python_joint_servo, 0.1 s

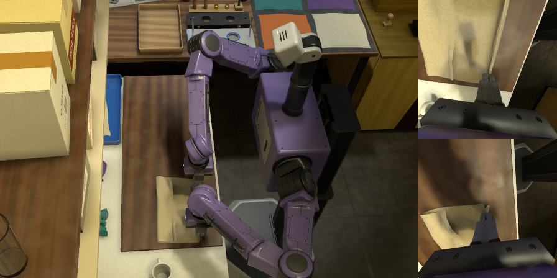R joints 124 0 64 104 -38 -71 19, 352 81 31, -1 1 -100, -100 4 1, 2. L joints 135 77 44 136 65 99 -68, 362 271 31, 0 0 -100, -100 4 0, 2. Torso joints 741. Base. Camera 493 979 1540, -11 -58 -81, -99 10 6
right.servo_j([2.172, -0.004, 1.119, 1.815, -0.659, -1.241, 0.333])
right.gripper.move(0.002)
left.servo_j([2.348, 1.342, 0.776, 2.368, 1.131, 1.732, -1.186])
left.gripper.move(0.002)
torso.move(0.741)
base.move(0.000, 0.000, 0.000)

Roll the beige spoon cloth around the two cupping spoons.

right.servo_j([2.175, 0.021, 1.144, 1.741, -0.582, -1.341, 0.288])
right.gripper.move(0.003)
left.servo_j([2.367, 1.264, 0.824, 2.275, 1.222, 1.755, -1.236])
left.gripper.move(0.003)
base.move(0.000, 0.000, -0.001)
